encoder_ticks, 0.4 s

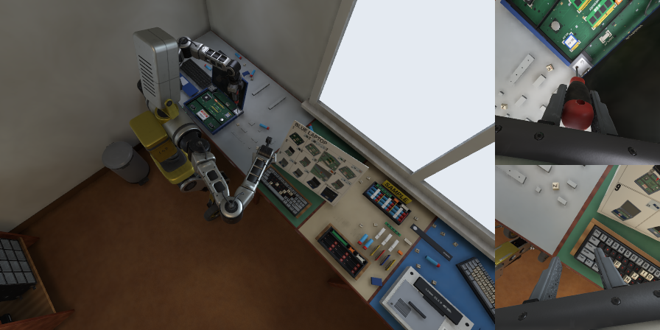R joints 71 102 -77 130 95 -69 -23, 304 -356 173, 16 20 -97, 76 -65 0, 48. L joints 94 25 -95 95 94 -87 -165, 445 71 185, 0 1 -100, 81 58 0, 32. Torso joints 397. Base. Camera -53 -726 1268, 23 34 -91, 79 -61 -2
2860,3212,1167,3532,3132,1258,1792,48,3122,2337,966,3132,3114,1057,175,32,397,0,0,2048

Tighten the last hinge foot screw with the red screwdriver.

2861,3213,1167,3532,3133,1258,1792,48,3143,2336,950,3130,3137,1067,604,29,397,0,0,2048
